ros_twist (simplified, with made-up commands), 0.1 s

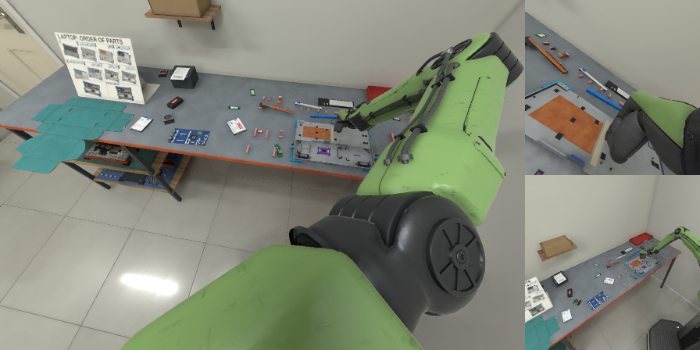R 435 -631 51, 10 -6 -99, 75 -65 12, 0, tips 25 45 80, 17 49 125, 6 43 74, -10 40 66. Base. Camera 108 -36 641, 44 -27 -86, -53 -85 0

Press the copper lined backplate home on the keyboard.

twist: {linear: {x: 0.009, y: 0.003, z: 0.004}, angular: {x: 0.02, y: 0.09, z: 0.03}}
gripper: {position: 0.000}
thumb: {thumb_x: 0.000, thumb_y: 0.000, thumb_z: 0.000}
index: {index_x: 0.011, index_y: -0.004, index_z: 0.008}
middle: {middle_x: 0.000, middle_y: 0.000, middle_z: 0.000}
ring: {ring_x: 0.000, ring_y: 0.000, ring_z: 0.000}
cmd_vel: {linear: {x: 0.000, y: 0.000}, angular: {z: 0.00}}
